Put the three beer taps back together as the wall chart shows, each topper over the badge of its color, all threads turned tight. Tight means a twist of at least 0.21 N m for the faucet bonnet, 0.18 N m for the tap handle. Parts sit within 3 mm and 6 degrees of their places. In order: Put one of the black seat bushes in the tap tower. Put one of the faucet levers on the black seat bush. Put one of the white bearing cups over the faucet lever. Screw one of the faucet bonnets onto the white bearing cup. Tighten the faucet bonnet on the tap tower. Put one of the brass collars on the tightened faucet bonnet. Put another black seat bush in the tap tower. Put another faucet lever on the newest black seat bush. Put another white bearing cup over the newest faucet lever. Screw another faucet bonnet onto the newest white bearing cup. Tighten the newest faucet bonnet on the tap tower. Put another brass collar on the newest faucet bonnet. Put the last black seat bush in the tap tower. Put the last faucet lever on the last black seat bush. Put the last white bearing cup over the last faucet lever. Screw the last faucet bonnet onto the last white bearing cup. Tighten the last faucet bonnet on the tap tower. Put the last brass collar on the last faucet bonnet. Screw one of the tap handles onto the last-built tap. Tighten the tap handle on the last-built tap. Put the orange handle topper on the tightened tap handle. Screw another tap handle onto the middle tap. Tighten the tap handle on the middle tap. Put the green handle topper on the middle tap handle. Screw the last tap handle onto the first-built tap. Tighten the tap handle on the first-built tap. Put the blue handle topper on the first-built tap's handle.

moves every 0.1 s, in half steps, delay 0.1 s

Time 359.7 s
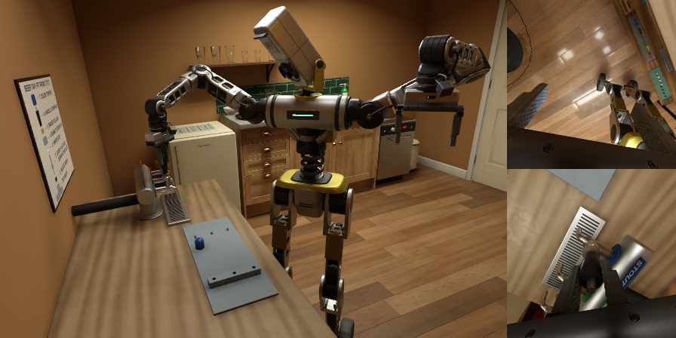C520 R405598549500600500438500422026e440520607 L602560445500600500409500541110e653517494

R500500500500618500500
R500500500500618500500e506474483
R500500500500610500500
R500500500500568500500
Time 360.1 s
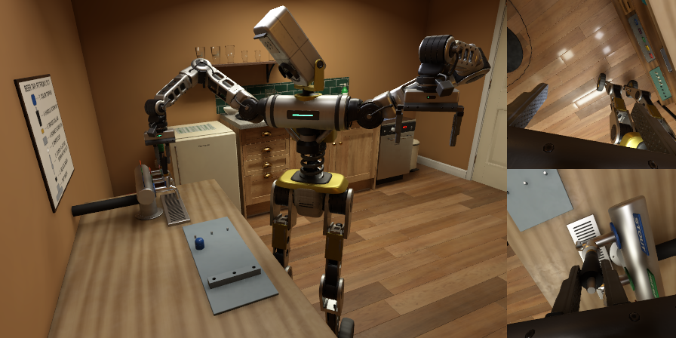C520 R405599549500600500400500497026e442514604 L602559445500600500409500541110e653517494

hold
hold
R500500500500500500500
R500500500500500500510
R500500500500500500508
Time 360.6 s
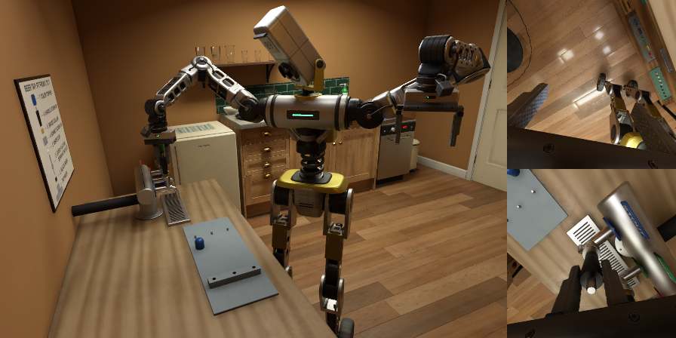C520 R405599549500600500400500507026e442513603 L602560445500600500409500541110e653517494

hold
hold
R500500500500492500500
R500500500500450500500
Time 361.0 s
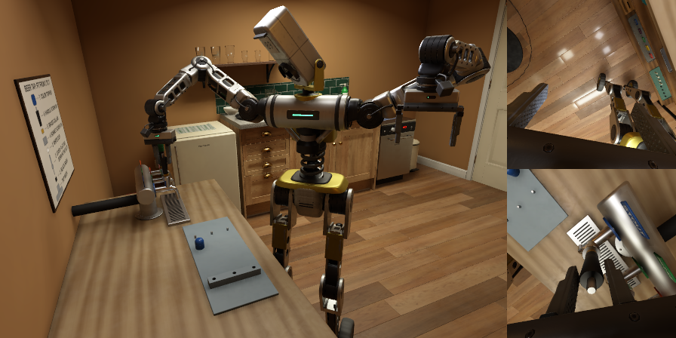C520 R405599549500600500400500507034e442513603 L602560445500600500409500541110e653517494

R500500500500406500500
R500500500500386500500
R498500499499384502500
R500500500499384502500
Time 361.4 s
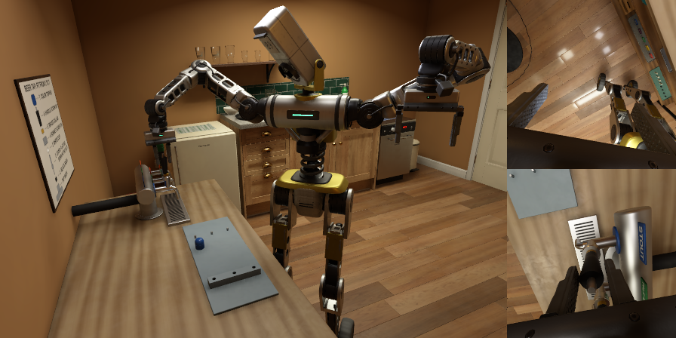C520 R405598549500600500419500441034e441519607 L602560445500600500409500541110e653517494

R500500500500382500500
R500500500500382500500
R500500500500382500500
R500500500500382500500e494526511
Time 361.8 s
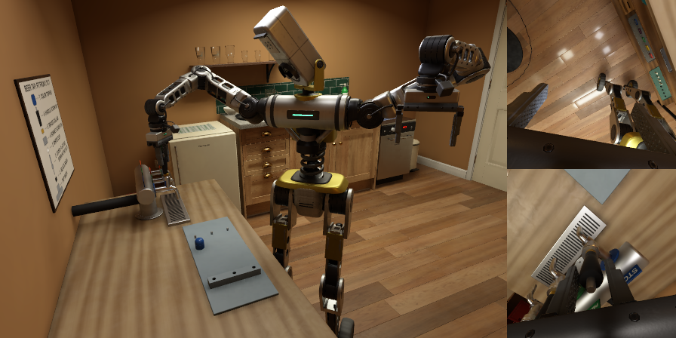C520 R405598549500600500495500400034e439524610 L602560445500600500409500541110e653517494

R500500500500384500500
R500500500500384500500
R500500500499382502500
R500500500499382502500
